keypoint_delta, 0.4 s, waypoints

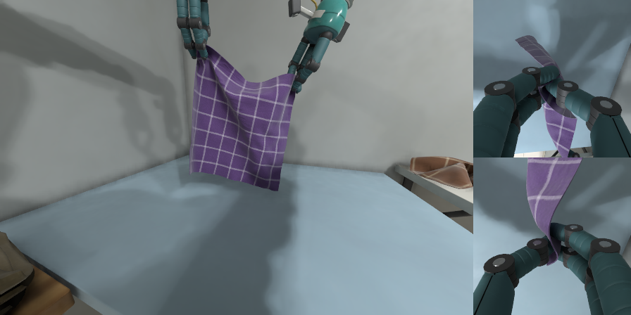R 135 -70 390, -35 92 17, -9 -21 97, 0, tips 0 0 144, 12 3 147, -12 1 147. L -79 -133 378, -4 97 25, 23 -24 94, 0, tips 0 2 144, 12 -1 146, -12 -1 147. Base. Head -5 15. Camera 186, 0 26 97, 100 0 0

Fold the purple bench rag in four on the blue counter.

R484470499560513515560512515t500525483i500478487m500478487 L492517500501499501510500500t500473481i500521487m500523486 B500500500 E499500
